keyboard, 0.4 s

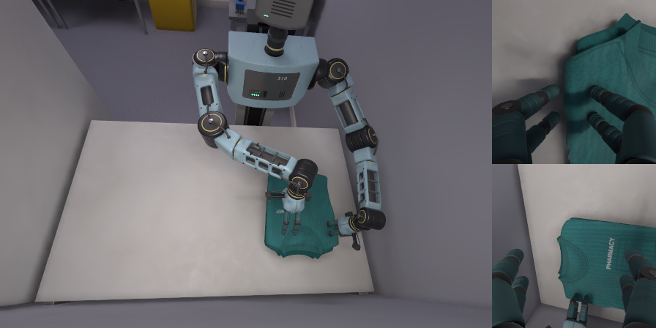R 214 805 201, 0 97 -26, -1 26 97, 112, tips 19 -66 131, 19 66 131, -19 66 131, -19 -66 131. L 467 984 180, -11 99 0, -99 -11 -2, 32, tips 18 24 131, 19 -24 131, -19 -25 131, -19 24 131. Base. Camera 1056, 8 90 43, 100 -9 0

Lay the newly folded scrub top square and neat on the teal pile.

L> d1 f7
